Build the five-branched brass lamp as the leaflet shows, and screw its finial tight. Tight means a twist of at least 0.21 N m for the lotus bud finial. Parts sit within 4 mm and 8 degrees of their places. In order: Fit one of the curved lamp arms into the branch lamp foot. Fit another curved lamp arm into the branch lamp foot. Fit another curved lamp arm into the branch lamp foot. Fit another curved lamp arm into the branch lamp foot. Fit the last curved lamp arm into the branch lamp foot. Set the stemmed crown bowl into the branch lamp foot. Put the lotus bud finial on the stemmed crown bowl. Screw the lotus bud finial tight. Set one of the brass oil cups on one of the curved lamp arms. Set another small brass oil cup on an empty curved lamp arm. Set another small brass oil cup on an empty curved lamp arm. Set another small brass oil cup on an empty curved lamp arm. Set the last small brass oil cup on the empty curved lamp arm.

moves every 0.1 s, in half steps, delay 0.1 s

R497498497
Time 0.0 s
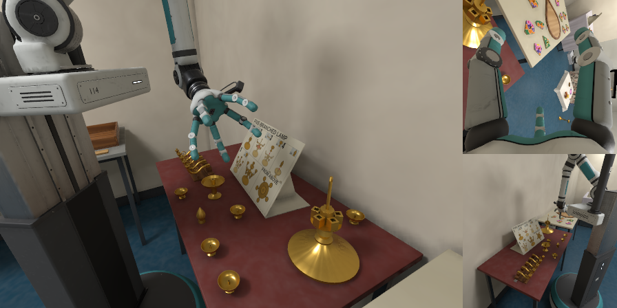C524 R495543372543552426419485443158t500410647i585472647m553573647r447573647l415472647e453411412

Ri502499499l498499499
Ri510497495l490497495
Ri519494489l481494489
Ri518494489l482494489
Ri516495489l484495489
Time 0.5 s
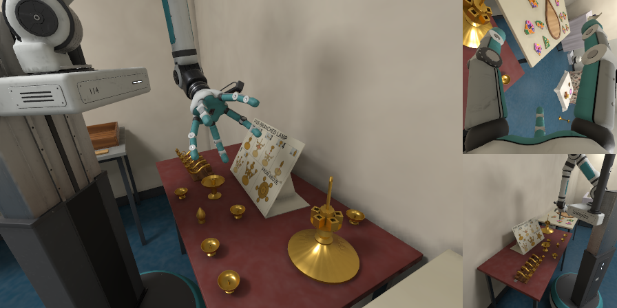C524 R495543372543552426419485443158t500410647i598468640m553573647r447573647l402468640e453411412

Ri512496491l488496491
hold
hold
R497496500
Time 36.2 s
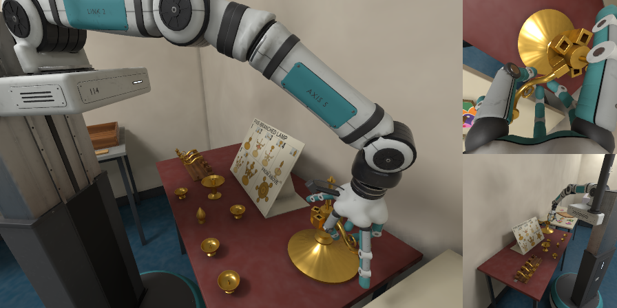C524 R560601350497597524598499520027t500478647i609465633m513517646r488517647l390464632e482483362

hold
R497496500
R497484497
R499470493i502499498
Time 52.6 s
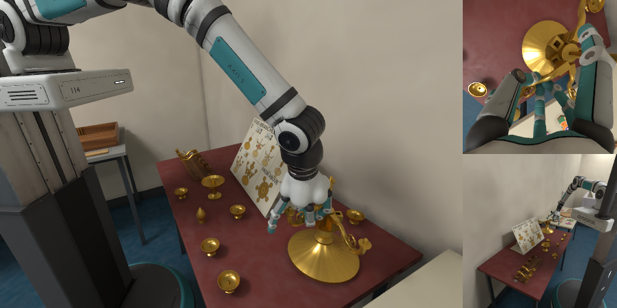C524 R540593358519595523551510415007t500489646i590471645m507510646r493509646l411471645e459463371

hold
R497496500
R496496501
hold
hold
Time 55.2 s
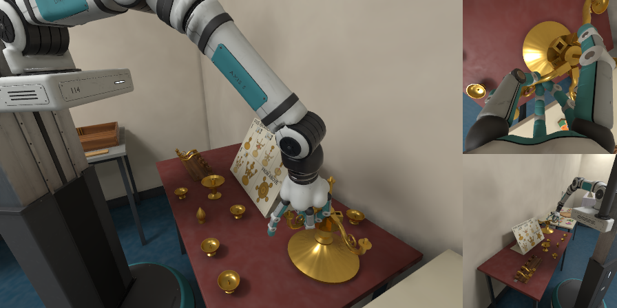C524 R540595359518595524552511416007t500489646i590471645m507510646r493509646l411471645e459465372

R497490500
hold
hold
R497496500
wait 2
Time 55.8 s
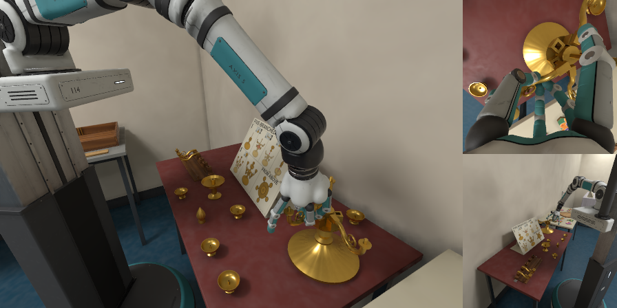C524 R540593359518595524552511416007t500489646i590471645m507510646r493509646l411471645e459463372

Rt500526480m493479486r507479486
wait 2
R497502497
R497506497499498501500
R497508500
R499506501
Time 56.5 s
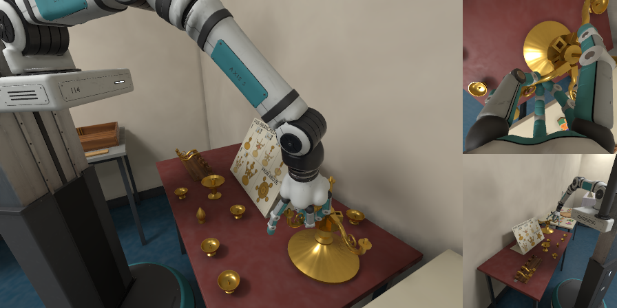C524 R540594358517596523553511416007t500489646i590471645m507510646r493509646l411471645e459464371

R497506500
R499504499
R500502500
hold
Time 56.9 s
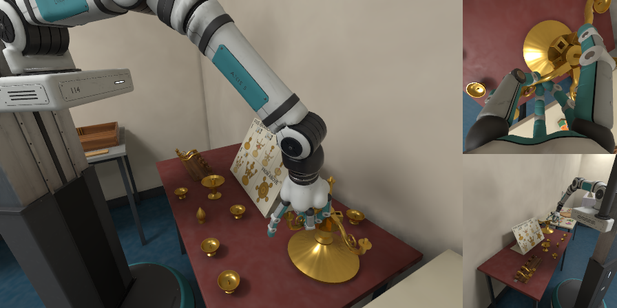C524 R540596358517596523553511416007t500489646i590471645m507509646r493509646l411471645e460466372

R500498503
hold
R497500500
R499504499
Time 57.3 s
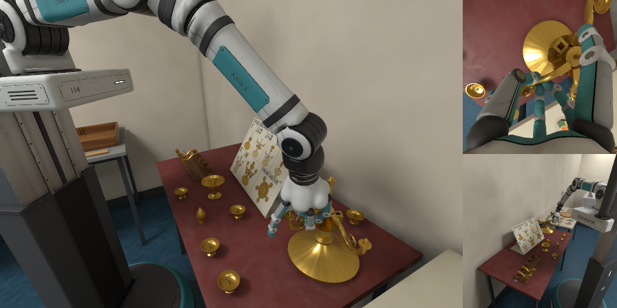C524 R540596359517596523553511416007t500489646i590471645m507509646r493509646l411471645e460467372

hold
R497498500
hold
hold
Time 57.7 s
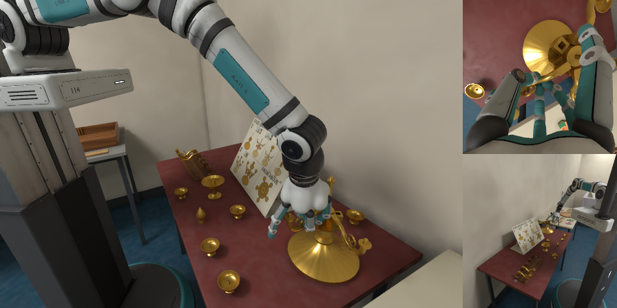C524 R540597358517596523553511416007t500489646i590471645m507509646r493509646l411471645e460468372

R499502501
R499506501
R497506500
R497506500m494479486
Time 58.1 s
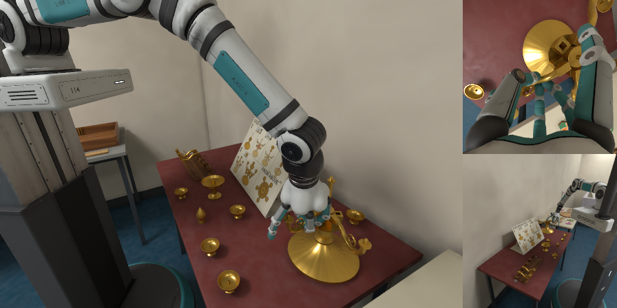C524 R540598359517596523553511416007t500488646i590471645m507509646r493509646l411471645e460468372

R497506500
R499504501
R499502499501500499500
R497500500
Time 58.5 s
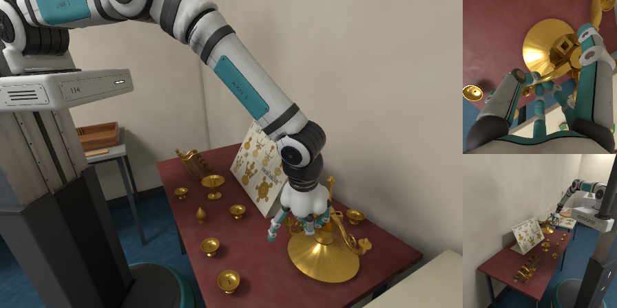C524 R540600359517596523553511416007t500488646i590471645m507509646r493509646l411471645e460470372

R497500500
hold
hold
hold
Rt500515491m496489494r504490494
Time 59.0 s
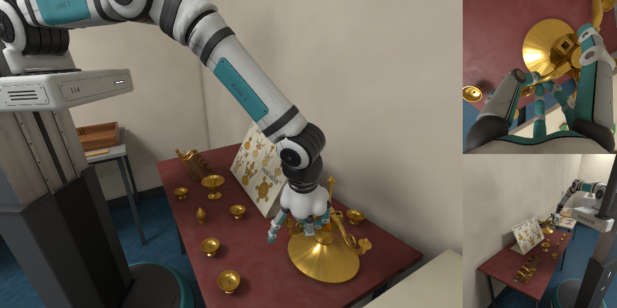C524 R540601358518595524553511416007t500488646i590471645m507509646r493509646l411471645e460471371

Rt500499500m500499500r500499500
Rm501500500r499500500
Rm501501500r499500500
Rt500501499r500501499
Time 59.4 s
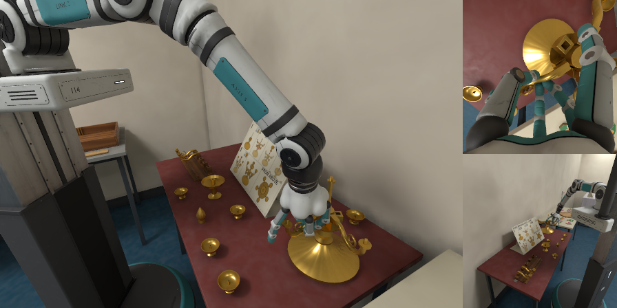C524 R540601358518595524553511416011t500486647i590471645m508511646r492510647l411471645e460471371

Rt500500499i501500499m501501499r499501499l498499499
Rt500495499i503499499m503504499r497505499l497499499
Rt500492499i512496493m505507499r495506500l487496493
Rt500494500i516495490m504505501r496505501l484495490
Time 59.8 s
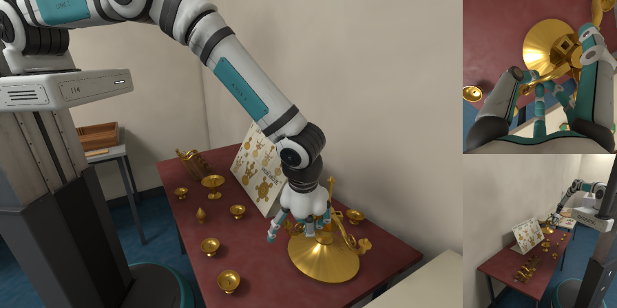C524 R540600358518595524553511416016t500483646i592470644m509513645r491512645l409470644e460470371

Ri514495490r498503501l485495490
Ri511497492l489497492
Ri508498494l492498494
hold
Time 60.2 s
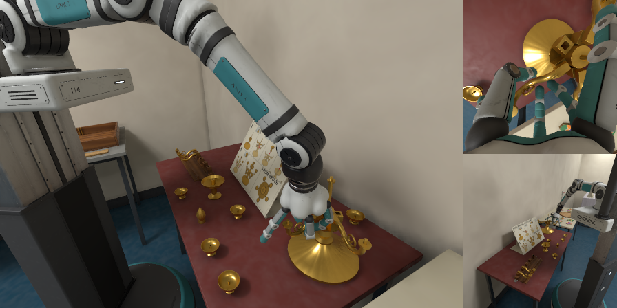C524 R540600358518595524553511416026t500479646i609465633m513517647r488516646l391465633e460470371

Ri503499498l497499497
hold
R496492498
R495480494l497499497
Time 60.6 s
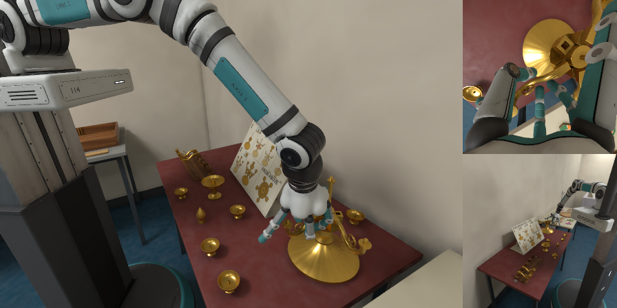C524 R540600358518595524553511416026t500479646i612464630m513517647r488516646l389464631e460470371

R489460494500498500500
R480442499i502499498
R467434517500488500500
R450438546501472499500l498499498
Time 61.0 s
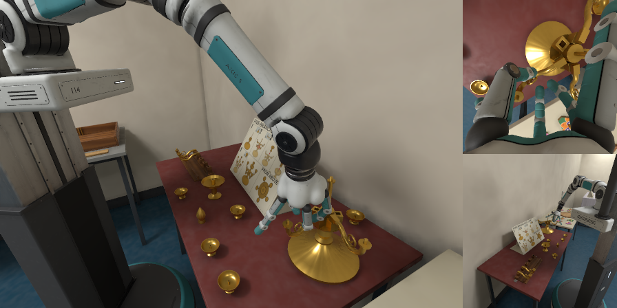C524 R537591358517595524555511417026t500479646i612464630m513517647r488516646l388464630e459462371

R439448569501450499500i500500499
R435460583500430500500l499499499
R436470585500416500500
R441478581503410500500
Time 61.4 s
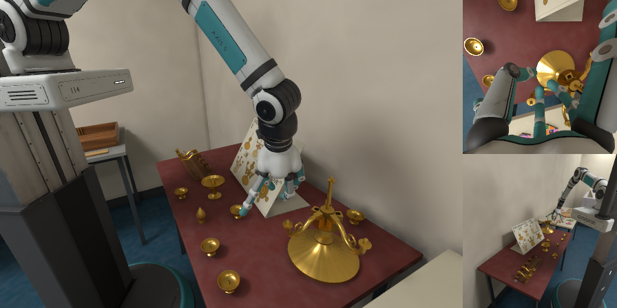C524 R524581374507595529584510447026t500479646i612464629m513517647r488516646l387463629e456445376

R444482578504410502500i500500501
R445486579501410501500
R444488581501410501500i500500501
R445490582503410500500
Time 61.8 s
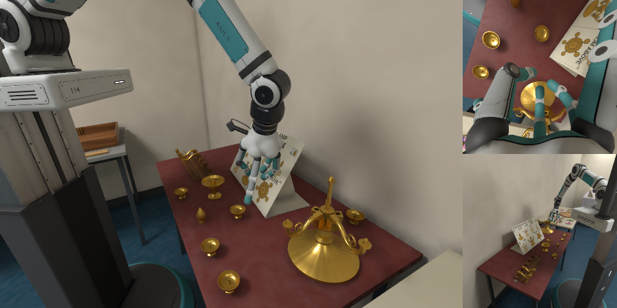C524 R512577391487595528599510512026t500479646i613463629m513517647r488516646l387463629e456439386

R445492582501410501500
R444494581501410501500i501500499
R444496581503412503500
R445498582503412503500
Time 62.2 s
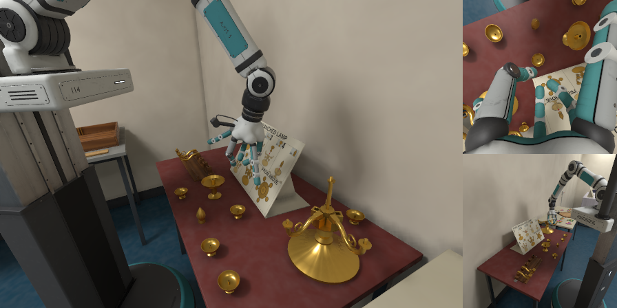C524 R499576409471595514568510572026t500479646i611464631m513517647r488516646l387463629e456435400

R445500582501412501500i502499498
R442502582501412501500
R442502582500412503500
R444504581500412503500
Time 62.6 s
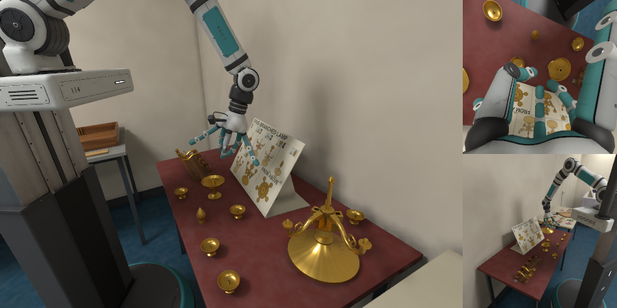C524 R487577427467594493507510599026t500479646i613463629m513517647r488516646l387463629e454433418

R444506581501412501500
R442508582501412501500
R442508582499412501500
R444510581499412501500
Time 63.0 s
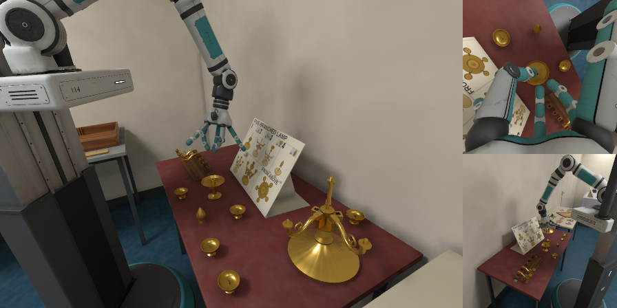C524 R476579445477594473443510581026t500479646i613463629m513517647r488516646l387463629e447431437

R444512581501412501500
R442514579501412501500
R444514578500412500500
R444516578500412500500
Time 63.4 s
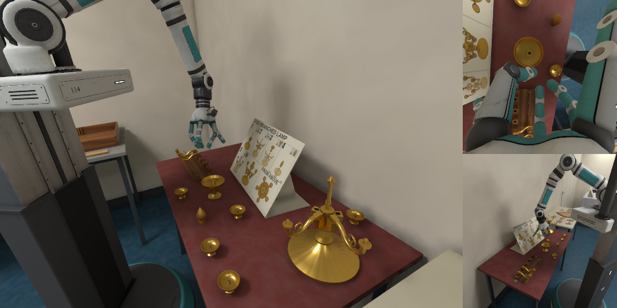C524 R465582463499593464404509527026t500479646i613463629m513517647r488516646l387463629e435431454

R444518578499412501500
R445520577497412500500
R445522577499412499500
R447522575500412500500
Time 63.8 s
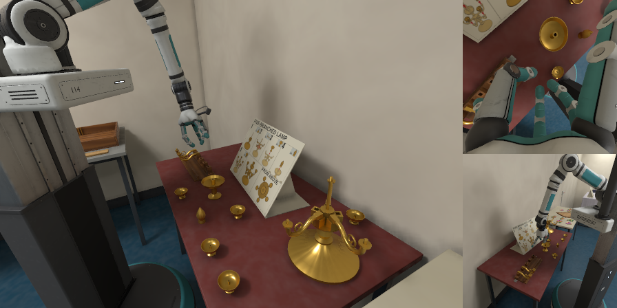C524 R454586481522592469409508460026t500479646i613463629m513517647r488516646l387463629e422433468

R448524574500412500500
R450528575501412499500
R451530574501412499500
R454530571500414500500
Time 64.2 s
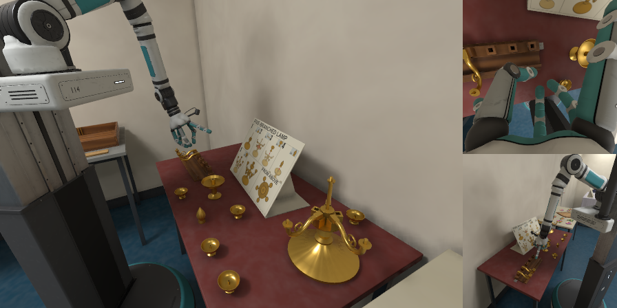C524 R443592499537592489454508411026t500479646i613463629m513517647r488516646l387463629e410436477

R457532571500416500500
R458536573501420499500
R461540573503426500500
R467546571503440500500
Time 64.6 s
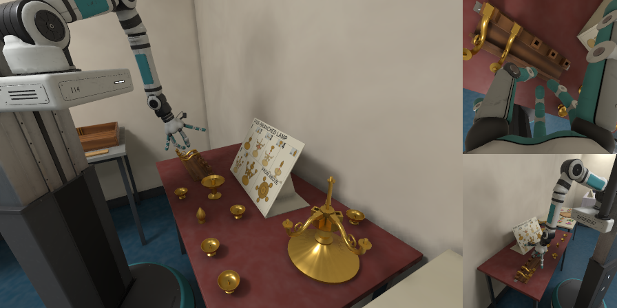C524 R433600516537592512515507401026t500479646i613463629m513517647r488516646l387463629e403443483

R474546564503456500500
R483546553503474500500
R494544541503486500500
R503540527
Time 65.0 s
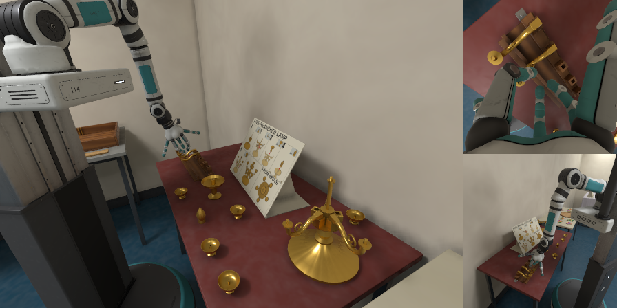C524 R428611530532592523544507410026t500479646i613463629m513517647r488516646l387463629e401454487

R508528515
R506514503
R501504499
hold
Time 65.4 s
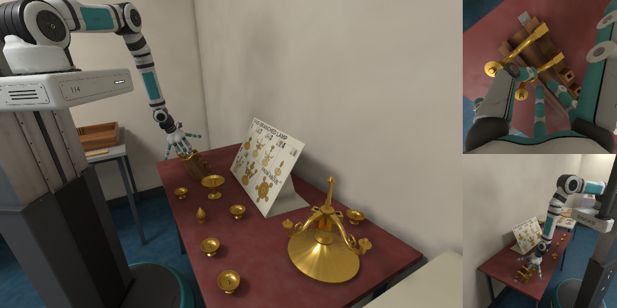C524 R429617533532592524545508411026t500479646i613463629m513517647r488516646l387463629e401461489

R501498499500498500500
hold
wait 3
R502498496
hold
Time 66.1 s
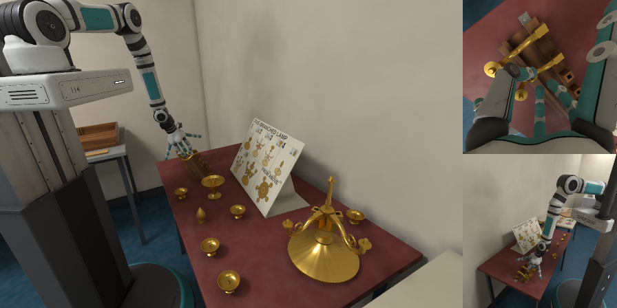C524 R429617533531592524545508411026t500479646i613463629m513517647r488516646l387463629e401461489

hold
hold
R504508499
R507518502
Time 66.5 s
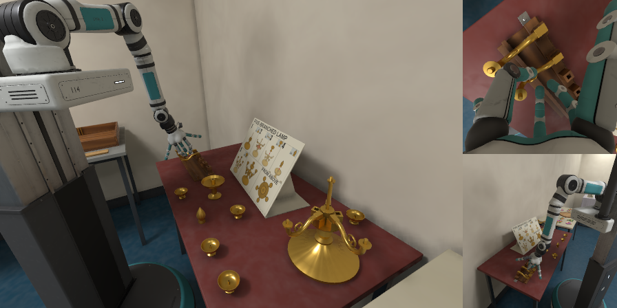C524 R429617533531592524546508411026t500479646i613463629m513517647r488516646l387463629e402461489

R510528505
R513532505501502499500
R513528505
R508520503
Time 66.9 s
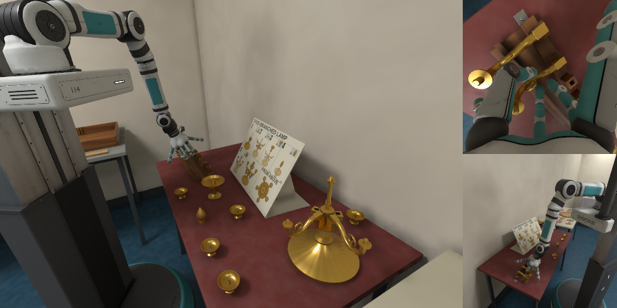C524 R432623534532592524545508411026t500479646i613463629m513517647r488516646l387463629e403467489

R503512500
hold
hold
hold
Rt500503500m498497500r502498500
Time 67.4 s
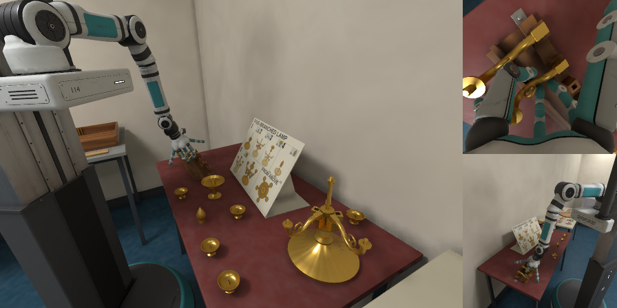C524 R433626535532592524545508411026t500479646i613463629m513517647r488516646l387463629e403471489

Rt500504500m497496500r503497500
R500498497t500504500m497496500r503496500
Rt500504500m497496500r503496500
Rt500504500m497496500r502496500
Rt500504500m497496500r503496500
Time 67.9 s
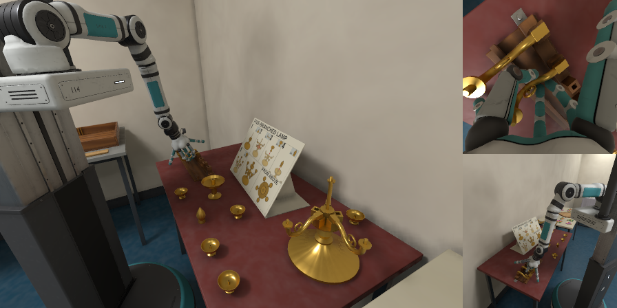C524 R433626535532592524545508411017t500483646i613463629m510513647r491513647l387463629e403471489

Rt500504500m497495500r503496500
Rt500499500m496495500r500499500
Rt500505497i499500501m496495497r503495497l501501501
Rt500516490i497501503m491488490r508488491l503501503
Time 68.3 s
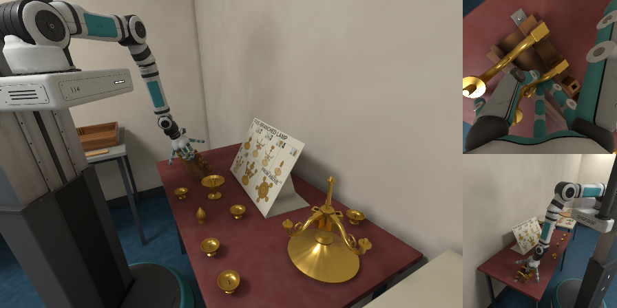C524 R433625535532592524545508411011t500485647i613463629m507510648r493510648l387463629e403471489

Rt500525483i494502506m487483484r513482485l506502505
Rt500526481i492503507m487481483r514481484l506502505
Ri493502506l506502505
Rt500525482i494502505l506502505
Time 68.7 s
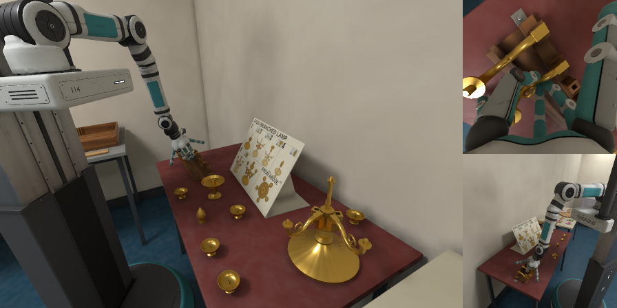C524 R433626535532592524545508411007t500488646i608465634m506509646r494509646l392465634e403471489

Ri494502504l506502505
Rt500524483l506502504
hold
R500490497i495502503l503501502
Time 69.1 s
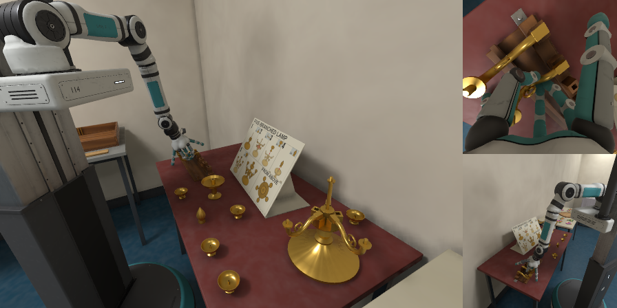C524 R433626535532592524545508411007t500488645i600467640m506509646r494509646l399467639e403471489

R500478497i494502504l505502503
R502458496
R505438490501502501500
R517430471501516504500
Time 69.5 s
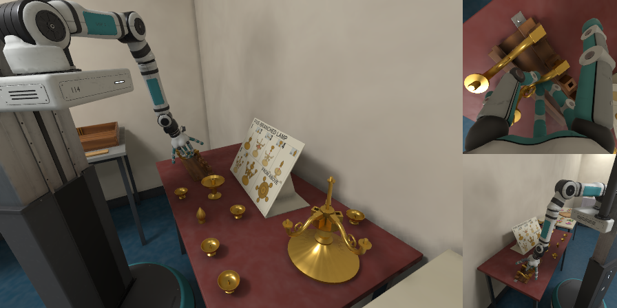C524 R433621535532591524545508411007t500488645i595469643m506509646r494509646l404469642e404467489

R534436442501534507500m488480484l503501501
R545450422504552510500
R547462417508566512500
R544470420509572510500r512481485l503501501
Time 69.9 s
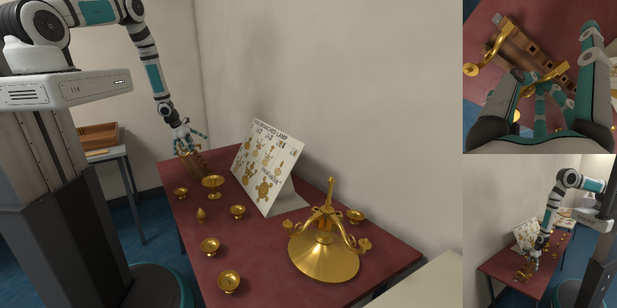C524 R439608524533593519522512403006t500488645i594470644m506509646r494509646l408470644e408452484

R539476424511574509500
R533480427512574508500
R532482431512574508500
R532482431512574508500
